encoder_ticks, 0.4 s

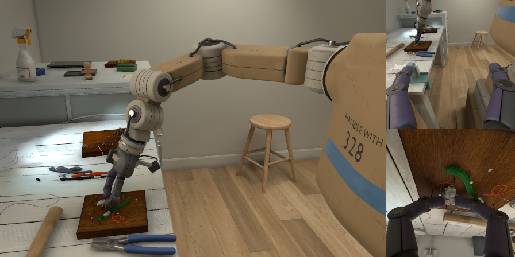R joints 96 48 -103 91 -58 -16 34, 535 -349 774, 44 1 -90, -11 99 -4, 15, tips 0 -17 130, 0 14 131. L joints 14 54 -16 125 -53 28 138, 285 118 891, 0 -98 -18, -100 0 1, 126, tips 0 75 146, 0 -74 147. Torso joints 379. Camera 454 402 1210, -16 -93 -32, -98 17 0
3140,2597,873,3088,1386,1868,2435,15,0,-17,130,0,14,131,2207,2658,1869,3476,1447,2365,3623,126,0,75,146,0,-74,147,379

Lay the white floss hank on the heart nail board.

3140,2597,873,3088,1386,1867,2435,25,0,-21,130,0,20,131,2207,2658,1869,3476,1447,2365,3623,126,0,75,146,0,-74,147,379
